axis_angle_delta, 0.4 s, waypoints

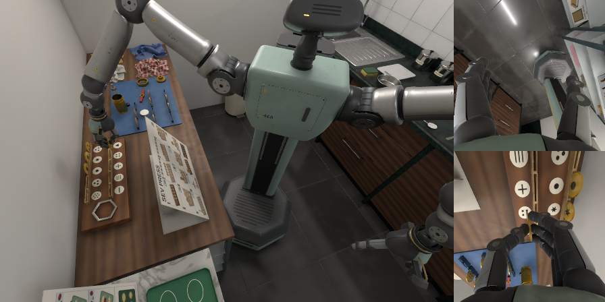R 288 -702 938, 7 -10 -99, 60 -79 12, 0, tips 0 -8 145, 23 7 147, 0 8 146, -23 8 147. L 435 372 1035, 0 0 -100, 0 -100 0, 126, tips 0 76 145, 23 -74 147, 0 -74 147, -23 -74 147. Base. Camera 730 -34 1706, -59 -16 -79, -32 95 4

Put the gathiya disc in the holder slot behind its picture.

right position: 15.9 -2.3 -1.6; rotation: -0.80 -0.40 -0.45 0.3; thumb: 0.0 1.2 -0.6; index: 0.0 -0.8 -0.3; middle: 0.0 -0.5 -0.2; ring: 0.0 -0.7 -0.3
left position: 0.0 0.0 0.0; rotation: -0.87 0.50 -0.01 0.1
base: 0.0 0.0 0.0
